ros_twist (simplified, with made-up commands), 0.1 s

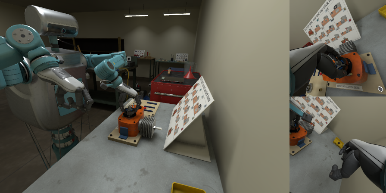R 475 -296 233, 0 0 -100, 100 -1 0, 27, tips 16 18 106, 16 76 108, 6 43 74. L 548 -46 132, 0 0 -100, -89 -46 0, 46, tips 16 -15 124, 23 -76 125, 6 -75 126. Base. Camera 779 -577 430, -26 89 -37, 96 29 3

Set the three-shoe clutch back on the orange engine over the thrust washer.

right_twist: {linear: {x: 0.000, y: 0.000, z: 0.000}, angular: {x: 0.00, y: 0.00, z: 0.00}}
right_gripper: {position: 0.027}
right_thumb: {thumb_x: 0.000, thumb_y: 0.000, thumb_z: 0.000}
right_index: {index_x: 0.000, index_y: 0.000, index_z: 0.000}
right_middle: {middle_x: 0.000, middle_y: 0.000, middle_z: 0.000}
left_twist: {linear: {x: 0.001, y: 0.007, z: -0.001}, angular: {x: 0.00, y: -0.02, z: -1.87}}
left_gripper: {position: 0.031}
left_thumb: {thumb_x: 0.000, thumb_y: 0.000, thumb_z: 0.000}
left_index: {index_x: 0.000, index_y: 0.000, index_z: 0.000}
left_middle: {middle_x: 0.000, middle_y: 0.000, middle_z: 0.000}
cmd_vel: {linear: {x: 0.000, y: 0.000}, angular: {z: 0.00}}
